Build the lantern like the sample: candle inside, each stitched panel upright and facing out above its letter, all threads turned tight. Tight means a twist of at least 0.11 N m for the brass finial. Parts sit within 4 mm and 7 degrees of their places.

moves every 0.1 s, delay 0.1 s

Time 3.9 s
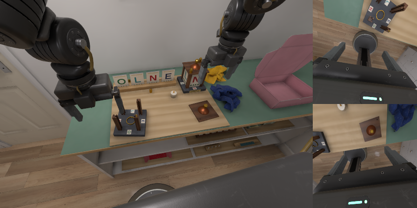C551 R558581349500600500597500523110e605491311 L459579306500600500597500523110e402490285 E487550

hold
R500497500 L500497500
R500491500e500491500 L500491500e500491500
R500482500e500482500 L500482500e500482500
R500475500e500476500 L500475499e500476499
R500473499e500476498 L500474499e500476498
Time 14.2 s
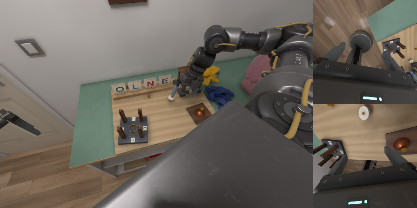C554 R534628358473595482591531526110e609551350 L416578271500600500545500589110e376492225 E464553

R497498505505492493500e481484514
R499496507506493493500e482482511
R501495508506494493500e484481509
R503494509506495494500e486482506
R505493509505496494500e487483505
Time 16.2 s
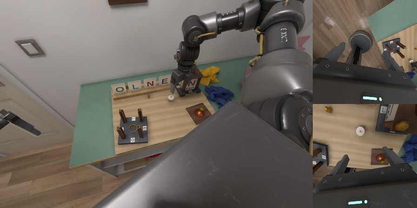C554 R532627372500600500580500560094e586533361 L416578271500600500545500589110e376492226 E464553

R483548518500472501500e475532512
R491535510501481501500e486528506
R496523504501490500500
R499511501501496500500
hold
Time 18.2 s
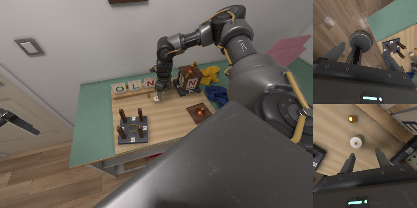C554 R510647377500600500552500586060e563548369 L416577271500600500545500589110e376491225 E464553

hold
hold
R496495499
R491490499
R481492498
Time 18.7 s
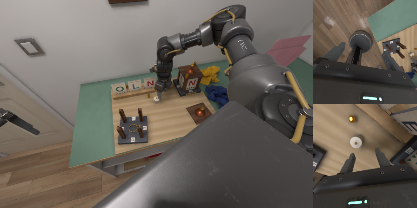C554 R510647377500600500551500586060e563547369 L416577271500600500545500589110e376491225 E464553

R474498496
R479505496500500499500
R489508499
R498507500
hold
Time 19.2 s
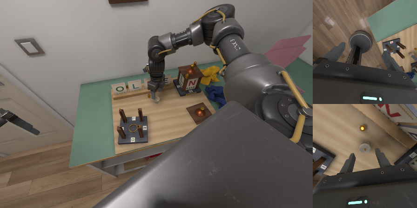C554 R501646376501600500551500586060e554548370 L416577271500600500545500589110e377491225 E464553

hold
R500500500
hold
R499504500
R500511500e497504501
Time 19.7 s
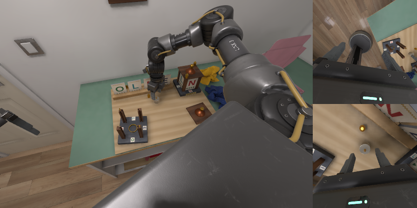C554 R501647376500600500551500586060e554549370 L416577271500600500545500589110e376491225 E464553

R501518500e495508501
R501523500
R500523500
R500516500
R499509500500500500472
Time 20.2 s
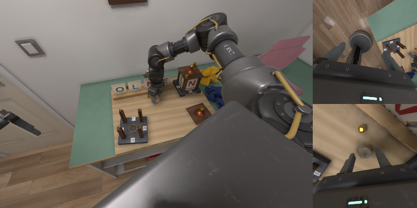C554 R501658376500600500551500586060e551555370 L416578271500600499545500589110e376492225 E464553

R500504499
R500502500
hold
hold
hold
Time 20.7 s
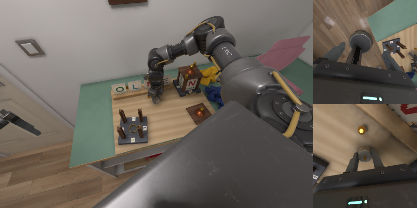C554 R501660376500600500551500586037e551556370 L416578271500600500545500589110e376492225 E464553

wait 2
R500491499
R499479497500498500500
R493464489500494500500
R488454479500490500500e498468500
R481449470500487500500
R477452464500485500500
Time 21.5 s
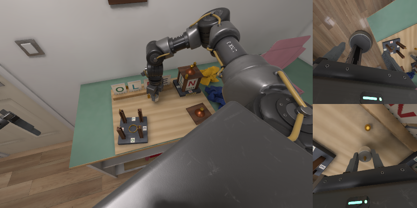C554 R498647372500600500545500589037e551548370 L416578271500600499545500589110e376492225 E464553

R474457459500484500500
R472462456499484500500
R471466453499485499500e463473492
R470470452500485499500e455465486
R468474449500485500500e453466483
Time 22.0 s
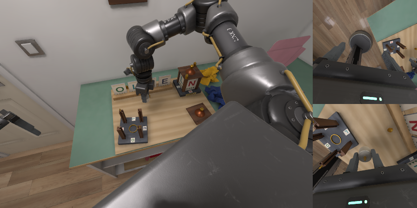C554 R486626352500600500520500598037e539534368 L416578271500600499545500589110e376492225 E464553

R468481449499485500500e454476482
R471493452499487500500
R476504461499490500500
R485512476499494500500
R492513489
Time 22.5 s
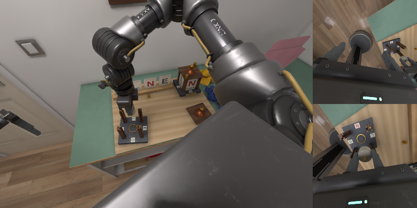C554 R470619327501600500495500600037e514525359 L416578271500600500545500589110e376492225 E464553

R498509497500499501500
hold
R501500500
hold
hold
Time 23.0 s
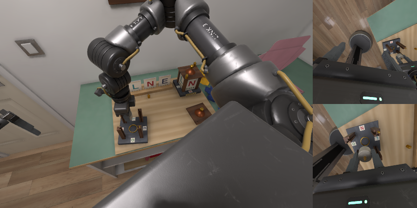C554 R469622325500600500493500600037e512527359 L416578271500600500545500589110e376492225 E464553

R501508500
R502519500500500499500
R501534500
R500545501e491534503
R500551501e491538502
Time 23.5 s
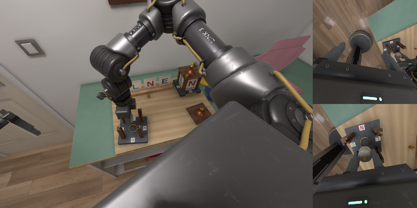C554 R469632325501600500493500600037e509537360 L416578271500600500545500589110e376492225 E464553

R500548500e493538501
R501538499e496531501
R501526500e498521500
R500515500e498512500
R500510499e498507500
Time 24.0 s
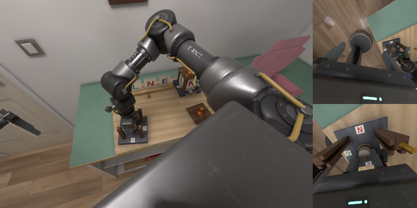C554 R469651325501600500493500600037e507549359 L416578271500600500545500589110e376492225 E464553

R499504500
R500503500
R500501500
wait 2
R501501500500500500515
R501500500
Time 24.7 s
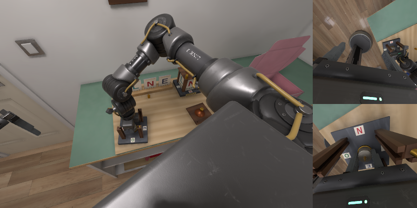C554 R469654325501600500493500600037e507551359 L416578271500600500545500589110e376492225 E464553

hold
R500500500
hold
hold
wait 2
R500490500
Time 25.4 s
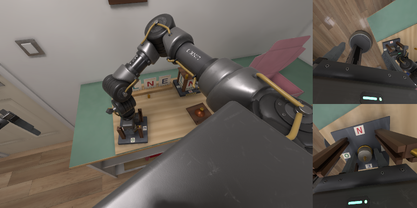C554 R469654325501600500493500600052e507551359 L416578271500600500545500589110e376492225 E464553

R500478500
R500460500
R500448499
R500444500e509454498
R501447502500500500479e511457497
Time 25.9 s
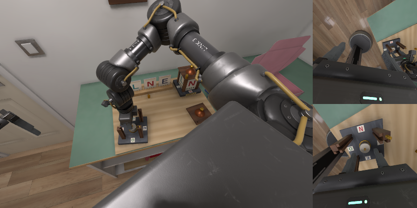C554 R469637325500600500493500600052e509541360 L416578271500600499545500589110e376492225 E464553

R500459512e515466499
R499472525499498500500
R498485543499497500500
R497493557500496500500
R498500564501495500500
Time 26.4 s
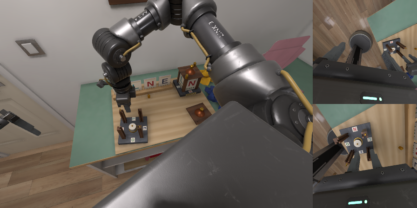C554 R469621338500600500491500600031e518526361 L416578271500600500545500589110e376492225 E464553

R498503565501494500500e511502504
R497506564500494500500e505502502
R497507564500495500500e498506501
R497510563501495500500
R497512563501495500500
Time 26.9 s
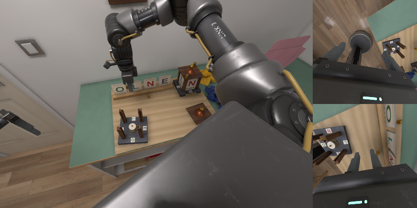C554 R467622370500600499481501598031e523527363 L416578271500600500545500589110e376492225 E464553

R497514558501495500500
R497515549501496500500e482523498
R498514533
R499512519
R499507507
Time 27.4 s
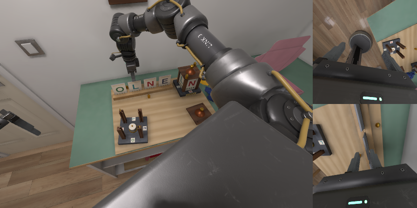C554 R467630395501600499475501597031e514538362 L416578271500600500545500589110e376492225 E464553

R499503502
hold
hold
hold
R501507500
R501514500
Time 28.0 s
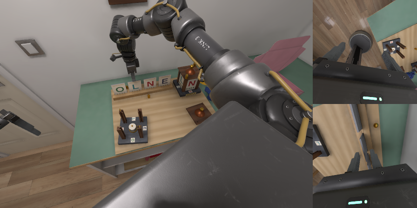C554 R466631395501600500475500597031e514539362 L416578271500600500545500589110e376492225 E464553

R501520500
R500520500
R500517500e499516501
R500511500500500501469e502513501
R500507500e501507500
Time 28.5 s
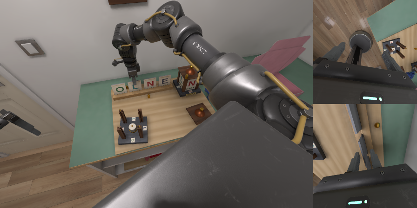C554 R466639396501600500475500597031e513545362 L416578271500600500545500589110e376492225 E464553

Re501503501
hold
hold
hold
hold
hold
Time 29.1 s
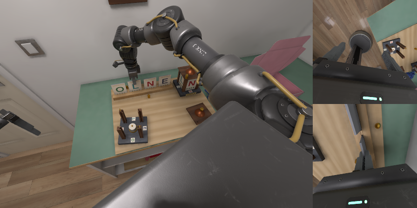C554 R466641396500600500475500597004e514547362 L416578271500600500545500589110e376492225 E464553

R501491500
R500481500
R500468500
R500461497500497499500
R500461489500485499500
R500465480500471500500
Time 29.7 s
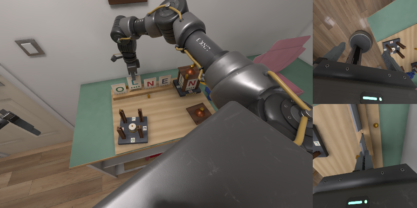C554 R467627395500600500472500596004e516537362 L416578271500600499545500589110e376492225 E464553

R501471472500457500500
R503476468500450500500e513468497
R502481466499446500500e510470495
R502482465499445500500e508470493
R501484465500445500500
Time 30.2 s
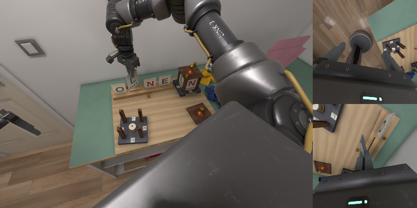C554 R467615380500600500411500545004e522521361 L416578271500600499545500589110e376492225 E464553

R501485465500446500500
R501485463499445500500e506485496
R502486463499446499500
R502487464500446500500
R501488463500445500500
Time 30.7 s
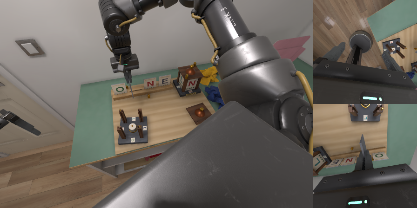C554 R468608364500600500408500461004e525513358 L416578271500600500545500589110e376492225 E464553

R501488462500445500500
R502489462499446500500
R502492464499450500500e495483488
R502495466499456500500
R501500473500471500500
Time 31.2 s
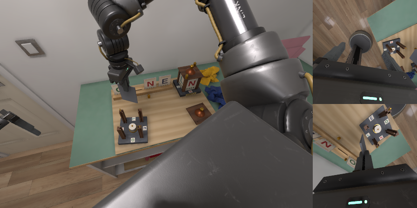C554 R468602343500600500485500401004e523502352 L416578271500600499545500589110e376492225 E464553

R500503481500484500500
R500503491
hold
hold
hold
